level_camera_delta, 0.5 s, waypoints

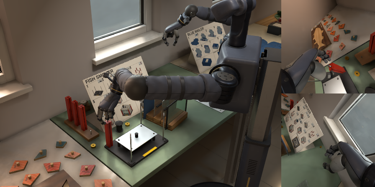R 170 729 1739, 0 100 0, -98 0 18, 22, tips 15 28 125, 24 65 125, 6 66 126, -10 40 66, -22 39 60. L -168 881 1201, 2 100 2, 69 -3 73, 35, tips 15 -22 124, 24 -72 125, 6 -72 125, -10 -40 66, -22 -39 59. Base. Camera 1062, -1 53 85, 100 1 0

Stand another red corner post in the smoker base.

R500500500t500500500i500501500m500500500r500500500l500500499 L500488499500500500499t500500500i500500500m500501500r500500499l500500500 B500500500
